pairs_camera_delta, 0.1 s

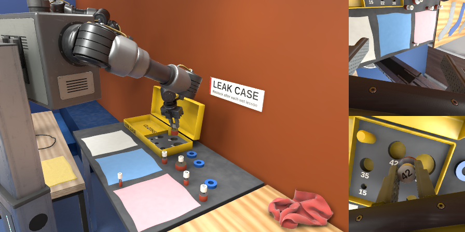R 2 50 1332, 16 79 59, 86 18 -48, 24. L -270 -300 1327, 38 90 -23, 21 -32 -92, 110. Base. Camera 1427, 1 -94 -34

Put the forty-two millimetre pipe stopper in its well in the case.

R: position x=-1 y=-3 z=+34 rotation rx=+0.2 ry=+0.1 rz=-0.2 grip=-6 | L: position x=+0 y=+0 z=+0 | base forward=+0 left=+0 turn_left=+0.0
